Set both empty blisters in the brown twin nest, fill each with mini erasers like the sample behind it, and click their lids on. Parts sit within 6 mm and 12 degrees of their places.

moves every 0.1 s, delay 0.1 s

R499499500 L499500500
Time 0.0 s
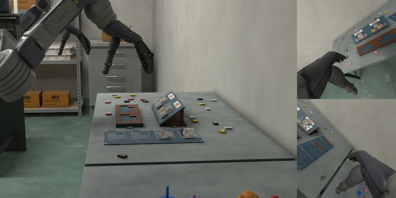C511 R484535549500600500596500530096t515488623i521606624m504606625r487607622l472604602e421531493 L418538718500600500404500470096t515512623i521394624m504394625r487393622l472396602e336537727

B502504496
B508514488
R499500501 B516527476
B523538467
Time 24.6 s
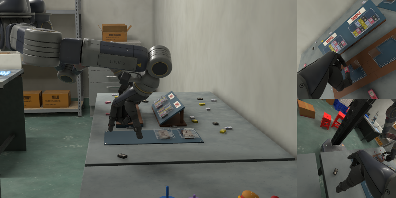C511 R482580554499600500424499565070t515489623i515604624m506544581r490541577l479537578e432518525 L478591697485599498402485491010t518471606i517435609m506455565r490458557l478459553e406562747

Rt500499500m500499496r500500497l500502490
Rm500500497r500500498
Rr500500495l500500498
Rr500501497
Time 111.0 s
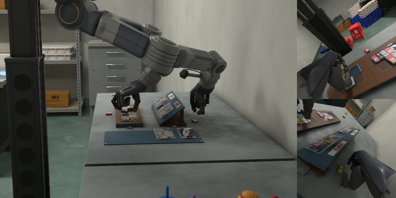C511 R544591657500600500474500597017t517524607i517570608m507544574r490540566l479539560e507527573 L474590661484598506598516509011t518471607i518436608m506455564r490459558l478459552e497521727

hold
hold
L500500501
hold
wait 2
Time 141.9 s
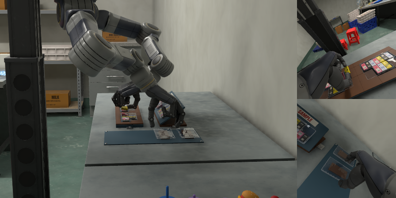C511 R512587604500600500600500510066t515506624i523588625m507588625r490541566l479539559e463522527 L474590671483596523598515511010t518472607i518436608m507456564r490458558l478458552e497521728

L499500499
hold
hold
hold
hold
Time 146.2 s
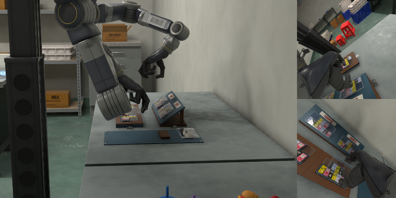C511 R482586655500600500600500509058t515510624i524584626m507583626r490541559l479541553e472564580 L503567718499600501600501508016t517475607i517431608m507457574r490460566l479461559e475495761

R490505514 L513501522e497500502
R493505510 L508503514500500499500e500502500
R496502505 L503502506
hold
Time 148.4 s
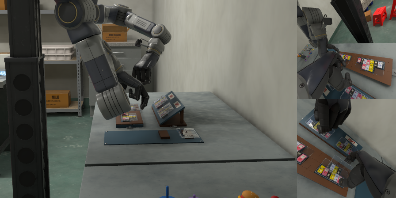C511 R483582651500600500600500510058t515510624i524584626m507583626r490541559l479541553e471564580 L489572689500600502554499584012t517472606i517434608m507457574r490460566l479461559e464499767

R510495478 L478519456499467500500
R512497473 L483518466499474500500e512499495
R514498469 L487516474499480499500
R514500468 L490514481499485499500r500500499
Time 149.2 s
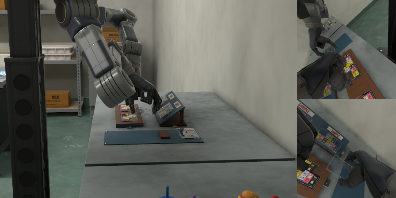C511 R494581628500600500600500510058t515510624i524584626m507583626r490541559l479541553e475548551 L478585666499600500495500600012t517473606i517434608m507457574r490460566l479461559e469505764

R503505491 L498504497500497500500e496512500
R501503496 L499502499500498500500e497507500
Le499502500
L499500500
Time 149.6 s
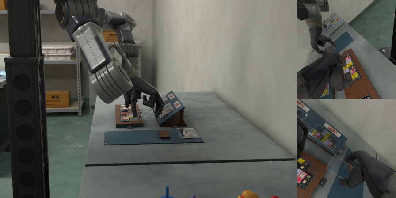C511 R496583625500600500600500510058t515510624i524584626m507583626r490541559l479541553e473543545 L477587665500600500490500600012t517473606i517434608m507457574r490460566l479461559e468510764

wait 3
L499500500
L499500501
hold
L499500500
hold
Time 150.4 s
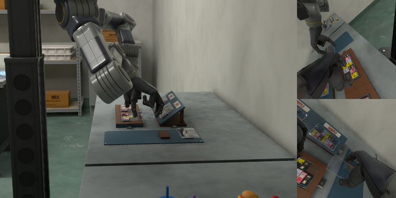C511 R496583625500600500600500510058t515510624i524584626m507583626r490541559l479541553e473543545 L477587665500600500490500600012t517473606i517434608m507457574r490460566l479461559e468510764

hold
L497505500500500511500e509497495
L496510499499499522500e511503493
L497511498498498522500
L496510497498498519500
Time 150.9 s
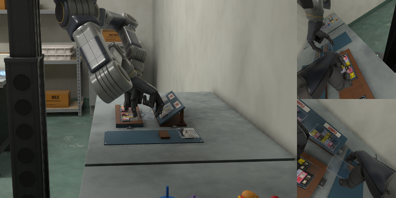C511 R496583625500600500600500510058t515510624i524584626m507583626r490541559l479541553e473543545 L476590665479598499489499599012t517473606i517434608m507457574r490460566l479461559e470511762

L496509498499498512500
L498507499
L499505500500500500500
L499503500t500497500i500503500
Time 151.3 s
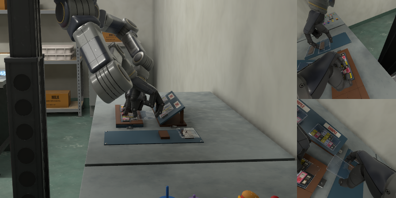C511 R496583625500600500600500510058t515510624i524584626m507583626r490541559l479541553e473543545 L474594664466594497487499599012t517473606i517434608m507457574r490460566l479461559e471517760

Lt501495500i501505500
hold
Li501505500
Lt500498500i500505500
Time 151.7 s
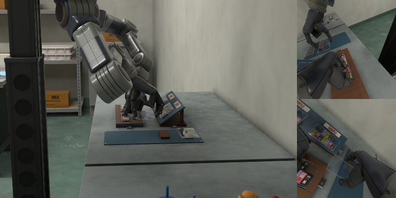C511 R496583625500600500600500510058t515510624i524584626m507583626r490541559l479541553e473543545 L474594664466594497488499599005t518468606i518439608m507457574r490460566l479461559e470517760

hold
Lt500502500i500501500
L499500500t500499498i500502498m499500499r500500499l500500499
Lt501497498i501503498m500500497r500500497l500500497
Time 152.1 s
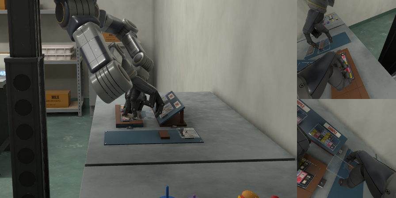C511 R496583625500600500600500510058t515510624i524584626m507583626r490541559l479541553e473543545 L474594664466594497488499599004t517469606i518441608m507457574r490460566l479461559e470517760

L499496500i501504498
L499493500t500496499m500500497r500500497
L499493500501501498500m500500497r500500497l501499498
L499495501501501495500m500500497l501499498
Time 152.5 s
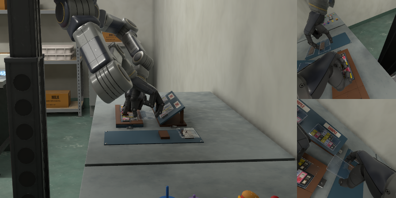C511 R496583625500600500600500510058t515510624i524584626m507583626r490541559l479541553e473543545 L474593664466594497488499599003t518468607i519441608m506457570r490460563l479461556e470516761

L499497501501501493500m500500497r500500497l501499498
L498497501502502493500m500500497l500500498e506488500
L498497501502502494500
L499497501501501494500m500499498r500499498l500499498
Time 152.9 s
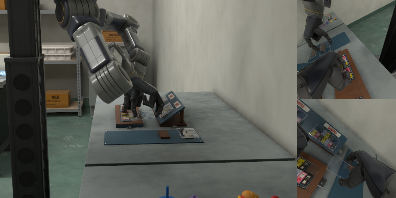C511 R496583625500600500600500510058t515510624i524584626m507583626r490541559l479541553e473543545 L474591665476597501490497599003t518468607i519441608m507456567r490460560l479460554e472512761

L499498501501501496500
hold
Lm500500499r499499499
hold
L499500500501500500500
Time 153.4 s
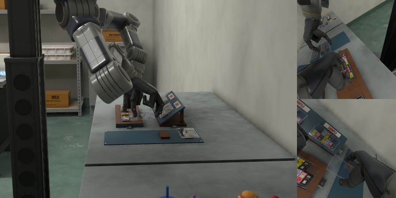C511 R496583625500600500600500510058t515510624i524584626m507583626r490541559l479541553e473543545 L475591665480598502491496600004t518468607i519441608m506456565r490459558l479459552e473510761

L498503498508502501500
L498506496516505502500e539492471
R500500499 L499506497513504501500e531493475
L500504499
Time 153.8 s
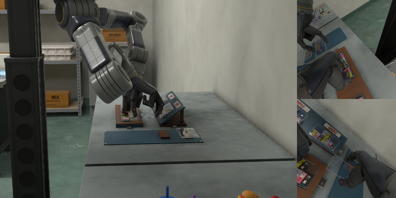C511 R496583625500600500600500509058t515510624i524584626m507583626r490541559l479541553e473543545 L474592665479596517496482598004t518468607i519441608m507456564r490459557l479459552e481508754

L500501500501500499500
L501500500500500497500
L499501499500500491500
L498502498499500486500
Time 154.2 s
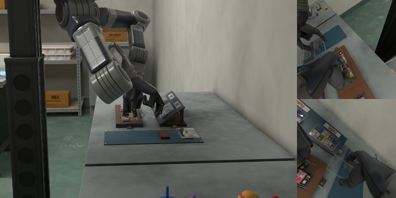C511 R496583625500600500600500510058t515510624i524584626m507583626r490541559l479541553e473543545 L475593665482596519495479598004t518468607i519441608m507456564r490459557l479459552e485508752

L497502498491499489500
L498502501484499494500i500504499r500499500
L499501503488500498500t500499499i500501499
Lt500501500i500499500r500501500
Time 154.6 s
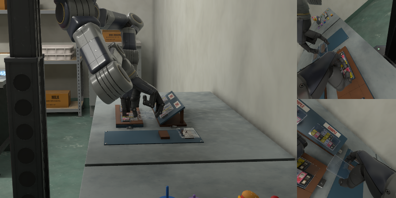C511 R496583625500600500600500510058t515510624i524584626m507583626r490541559l479541553e473543545 L475594664495600505492495600004t518467607i518441608m507456564r490458557l479459552e476511758

Lt500502500i500498499r500501500
L499500499500500500500t500504501i500496500
Lt500503500i500494500m500501503r500500502l500501502
Lm500500506r500500504l501502503
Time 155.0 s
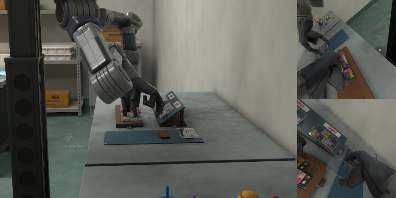C511 R496583625500600500600500510058t515510624i524584626m507583626r490541559l479541553e473543545 L475594664495600503492496600008t518470607i518438608m507456564r490459558l479459552e475510759

Li499498500m500501507r500501503l501503503
L499499500m500500506r500500502l501502503
L499496499m500500504r500500502l500501503
L499491499r500500502l500500502
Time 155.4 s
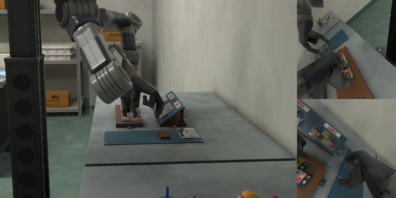C511 R496583625500600500600500510058t515510624i524584626m507583626r490541559l479541553e473543545 L475594665495600503492496600010t518471607i517435608m507457572r490460561l479462556e475510759

L501486501498499498500m500500502r500500502l500500502
L504483502497498495500r500500502
L503488501498499496500r500500502l500500502
Lr500500502
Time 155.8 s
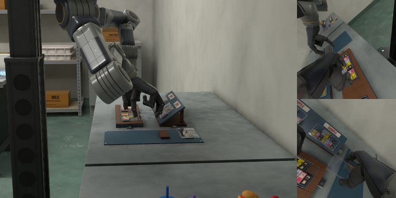C511 R496583625500600500600500510058t515510624i524584626m507583626r490541559l479541553e473543545 L476588665500600500490500600010t518471607i517435608m507457574r490460564l479462558e472507762

Lr500500502l500499501
hold
R499499500t501507500m500496499 L500499501
R496496506t501508500i499496500r500501499 L502493506500497500500
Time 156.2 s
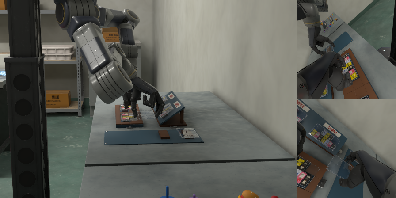C511 R496583625500600500600500510058t515510624i524584626m507583626r490541559l479541553e473543545 L477588665500600500491500600010t518471607i517435608m507457574r490460566l478461559e472506762

R493493513l500500499 L505485512500493500500
R489492520 L510478522500488500500e477471515
R486494526i500496500r500500499 L515474532500484500500e468456517
R485496530t500508499 L520474541500480500500e461446514
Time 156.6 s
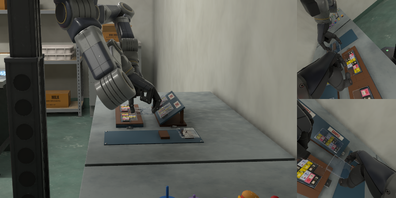C511 R493580632500600500600500510058t515510625i523583626m507583625r490542558l478541553e475549552 L480580672500600500477500597010t518471607i517435608m507457574r490460566l478461559e466499766

R484499532 L525475549500477500500e452447510
R485501529e496520539 L527478554500477500500e443466508
R487502525e495515531 L528481556500477500500e443485506
R488504522501500500500 L528485556500476500500e451495503
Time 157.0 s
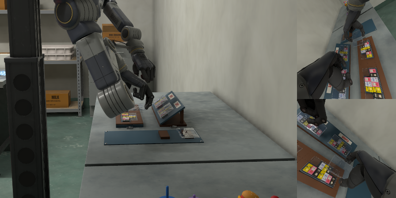C511 R486580645500600499600500510058t515511624i523583626m507583625r490542558l478541552e474560571 L492570695500600500445500584010t518471607i517435608m507457574r490460566l478461559e444478771

R488506522 L528489555500476500500e464499500
R488508522 L526494550500479500500e477500500
R488511523 L522499543500483500500e488500500
R490513519 L516502531501487500500e497500500
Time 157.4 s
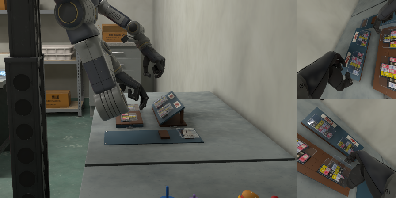C511 R481584655500600500600500510058t515511624i523583626m507583625r490542558l478541552e470565582 L504566719500600499421500561010t518471607i517435608m507457574r490460566l478461559e427477772

R492513514 L510504520501491500500e501500500
R495507507 L505503509
R498502501
hold
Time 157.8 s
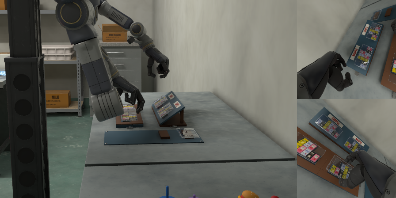C511 R478588661500600500600500510058t515511624i523583626m507583625r490542558l478541552e466568587 L508568727500600500414500552010t518471607i517435608m507457574r490460566l478461559e426478772

hold
hold
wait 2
L499498498500499500500
hold
